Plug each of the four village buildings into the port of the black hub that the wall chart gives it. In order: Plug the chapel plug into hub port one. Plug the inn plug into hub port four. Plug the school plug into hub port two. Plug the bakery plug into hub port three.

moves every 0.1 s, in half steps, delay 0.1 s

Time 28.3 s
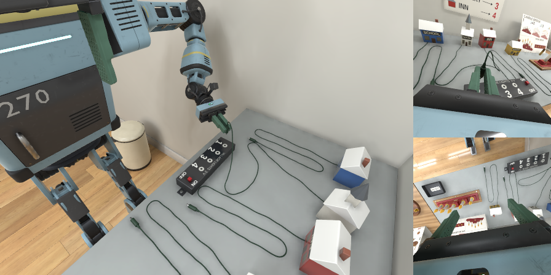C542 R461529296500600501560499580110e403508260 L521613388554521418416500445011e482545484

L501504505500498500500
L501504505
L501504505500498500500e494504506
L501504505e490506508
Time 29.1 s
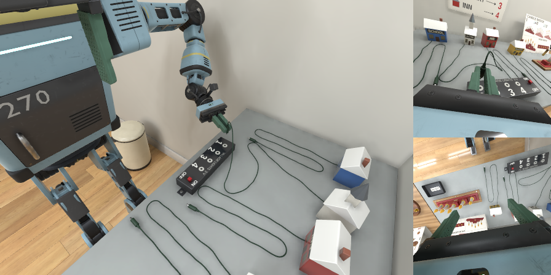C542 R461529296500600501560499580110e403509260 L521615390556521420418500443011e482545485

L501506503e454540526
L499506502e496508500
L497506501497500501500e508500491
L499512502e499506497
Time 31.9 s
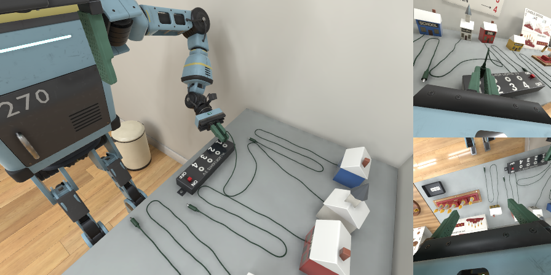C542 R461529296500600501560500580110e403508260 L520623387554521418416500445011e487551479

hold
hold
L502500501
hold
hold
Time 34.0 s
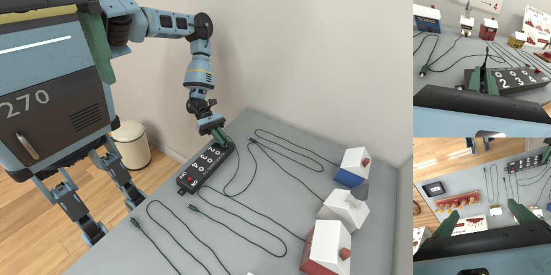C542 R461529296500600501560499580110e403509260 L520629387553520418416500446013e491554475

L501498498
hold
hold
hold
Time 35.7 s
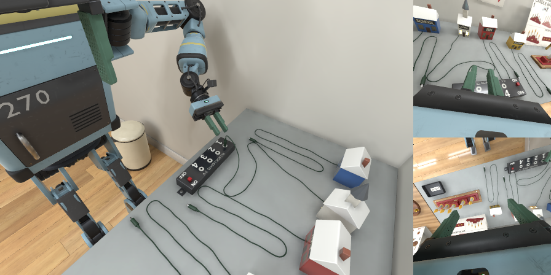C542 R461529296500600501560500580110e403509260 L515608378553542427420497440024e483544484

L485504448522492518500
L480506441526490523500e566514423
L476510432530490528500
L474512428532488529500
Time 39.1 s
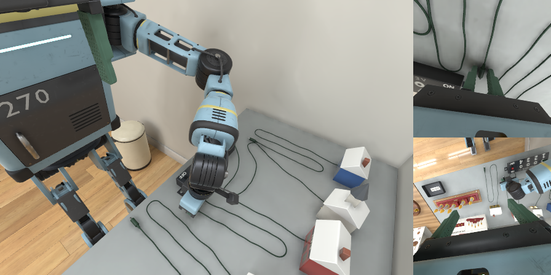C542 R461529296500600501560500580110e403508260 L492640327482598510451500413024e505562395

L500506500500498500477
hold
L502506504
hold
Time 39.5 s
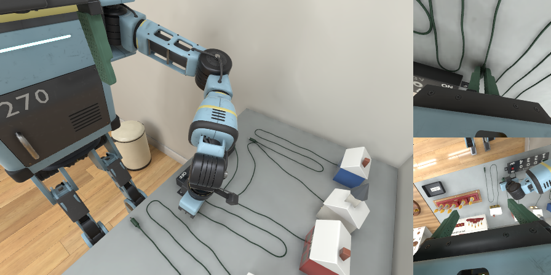C542 R461529296500600501560499580110e403508260 L492640327482598510451500413011e505562394

hold
hold
hold
L503494507499502495500
L506480509496504488500
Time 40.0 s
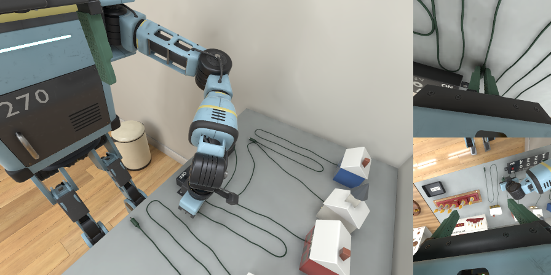C542 R461529296500600501560499580110e403508260 L492640327482598510451500413011e505562395

L507456504488508481500e519462523
L507442504482510475500
L510440511480510471500
L510444518477512469500
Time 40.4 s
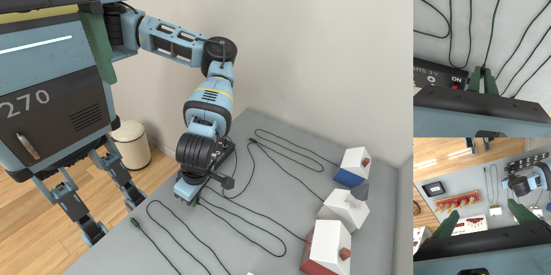C542 R461529296500600501560499580110e403509260 L494630329499600500446499416011e508556400

L511454523475512468500
L511464528472512469500
L510470530472512469500
L512474531474512470500
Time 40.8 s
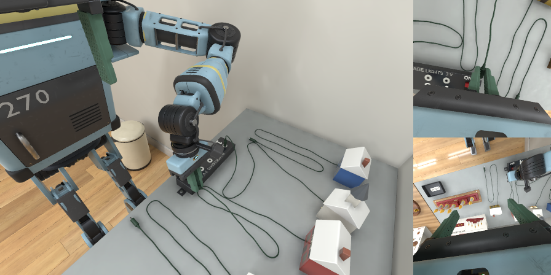C542 R461529296500600501560499580110e403508260 L496621334522595479438497421011e512549413

L511476532471512471500
L510478534471512471500
L509478536471510471500
L509480536471510471500
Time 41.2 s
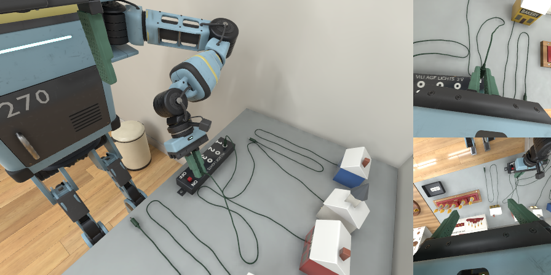C542 R461529296500600501560499580110e403508260 L498615342540581457431496428011e512550429

L509482536469512470500
L509484536469512470500
L509488536469512470500
L507492535469512470500
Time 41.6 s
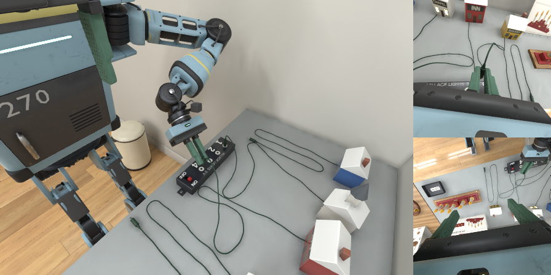C542 R461529296500600501560499580110e403508260 L500611350552559437424497435011e507554447

L504504535468512471500e467516562
L501518533470512472500
L497538524476510478500
L493552515482508484500
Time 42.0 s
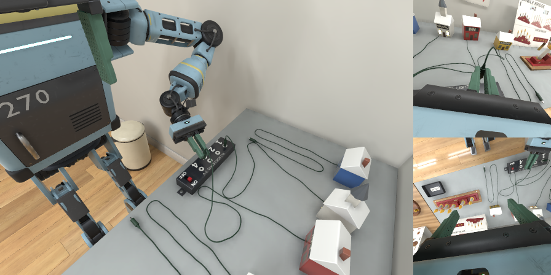C542 R461529296500600501560499580110e403509260 L501614357555532423419500442011e500558460

L494546506487506490500
L496530502491504495500
L497514501
hold
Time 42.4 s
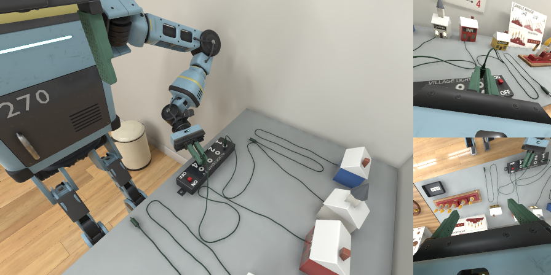C542 R461529296500600501560499580110e403508260 L500622359554521418416500445011e498565460

L500500500
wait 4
L497506498
L494514499
L496514500
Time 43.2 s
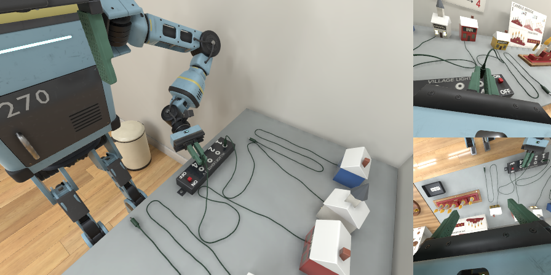C542 R461529296500600501560499580110e403508260 L500623359554521418416500445011e498566459

L497512501
L500512500
L500512500
L500512500
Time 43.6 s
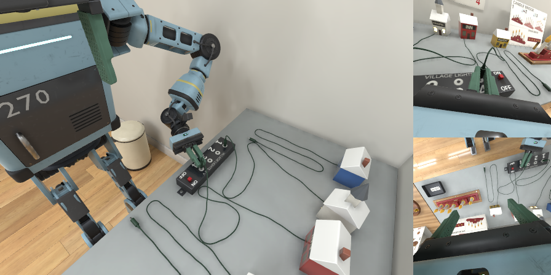C542 R461529296500600501560499580110e403508260 L499626359554521418416500445011e498568458

L501516498
L501520498
L501522498
hold
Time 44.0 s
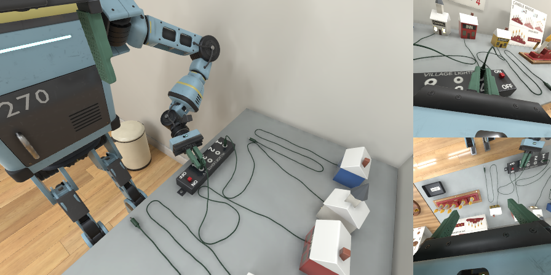C542 R461529297500600501560499580110e403508260 L499627359554520418417500445011e498569457

hold
hold
L501506498
L501502498503500502514
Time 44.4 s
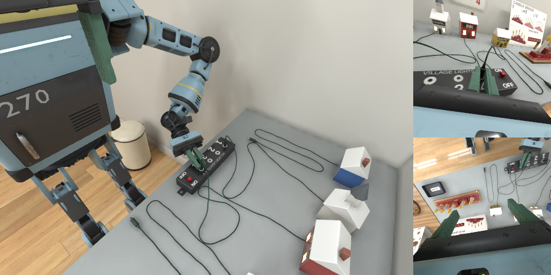C542 R461529297500600501560499580110e403509260 L499628359554520418417500445011e498570457

hold
hold
hold
hold
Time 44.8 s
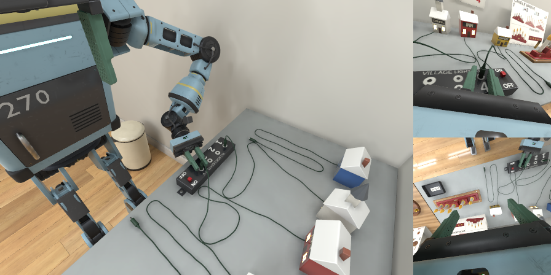C542 R461529296500600501560499580110e403509260 L499629358554521418417500445025e498570457

hold
hold
L493488512
L485472524e496478521
L486458522
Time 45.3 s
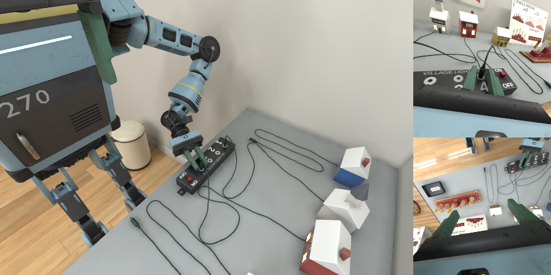C542 R461529296500600501560499580110e403508260 L498627359554521418417500445025e497569458

L495444511
L515432509506498506500
L534428514512496512500
L549450523520492517500
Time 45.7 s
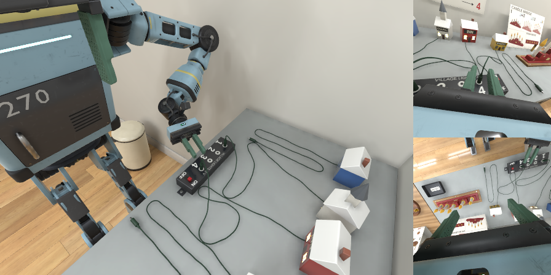C542 R461529296500600501560499580110e403508260 L498616363554524419417500444025e496560465

L562476533526490523500
L562490536525490525500
L557498537525490525500
L553502540526490523500
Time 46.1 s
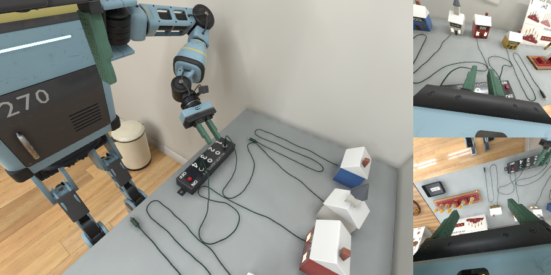C542 R461529296500600501560499580110e403508260 L510608369554545429421497439025e491547476

L550504540524492522500
L549508539526492523500
L550508540525490525500
L553510544527488526500
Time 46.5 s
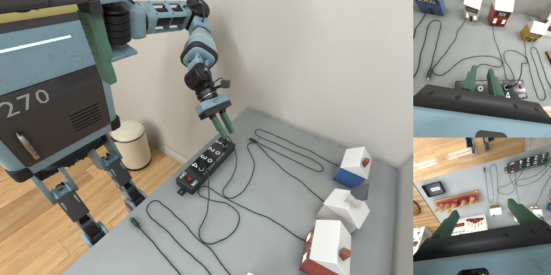C542 R461529296500600501560499580110e403508260 L521609378548566443426496433025e487543480

L552512546528488527500
L554514545530490528500
L556516546532490531500
L553518544531488533500
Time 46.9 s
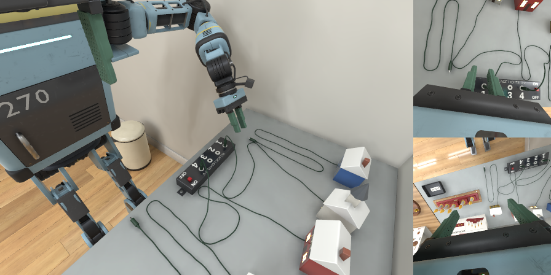C542 R461529296500600501560500580110e403508260 L533611388537585462432497426025e489541478

L548520541530488532500e538492453
L543526540530488532500e542492446
L539530536530488532500
L528542531529488534500
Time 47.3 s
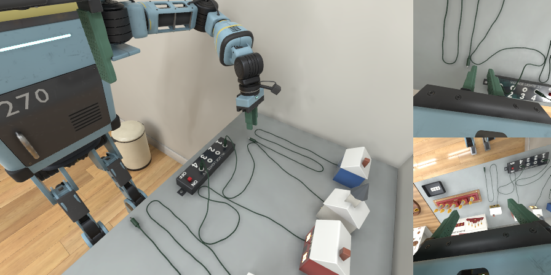C542 R461528296500600501560499580110e403508260 L545615397516598485440498420025e497540468

L521540522525488532500
L514544520522488530500
L509538515518490525500
L508526510513494517500
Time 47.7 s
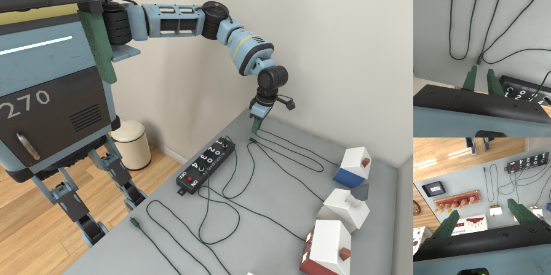C542 R461529296500600501560500580110e403509260 L549625403491600504447499415025e506543454

L504516505508498510500
L501506503
hold
hold
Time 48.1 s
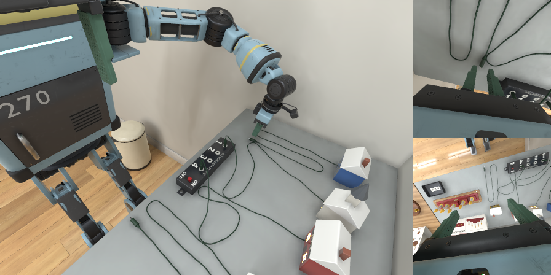C542 R461529296500600501560500580110e403509260 L550629404482598510450500414025e508545447

hold
hold
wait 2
L489516507
L478530513
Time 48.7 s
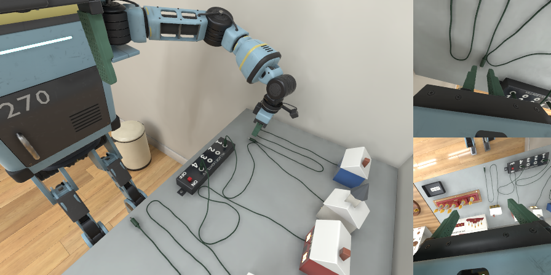C542 R461529296500600501560499580110e403509260 L550629404482598510450500414025e508545447

L477532511
L481528507
L490524505
L495520504
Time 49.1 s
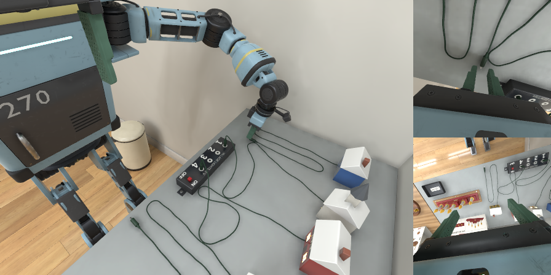C542 R461529296500600501560499580110e403509260 L546635406482598510450500414025e507547450

L497518501
L500518500502502501500
L504514498
L509508494500500500500e503500483
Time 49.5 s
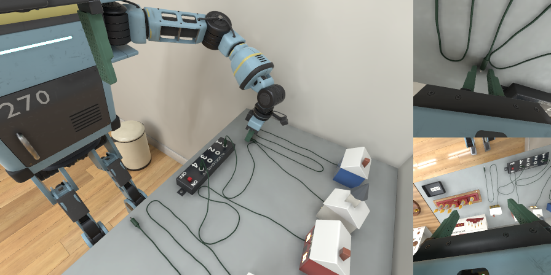C542 R461529296500600501560499580110e403509260 L545639407482598511449500414025e507549449

L515504491e504498482
L519504488
L517504492
L521504489
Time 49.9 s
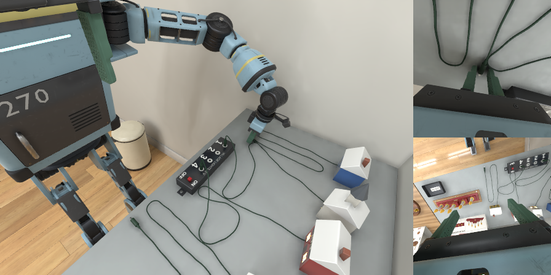C542 R461529296500600501560499580110e403508260 L547640405481598511449500414025e508550445

L514504492
L509504494499500497476
hold
hold
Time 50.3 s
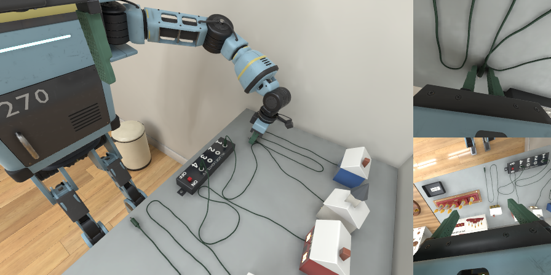C542 R461529296500600501560499580110e403508260 L549640404481598511449500414020e509550443

hold
hold
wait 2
L503492502497500493500
L502478501494502487500
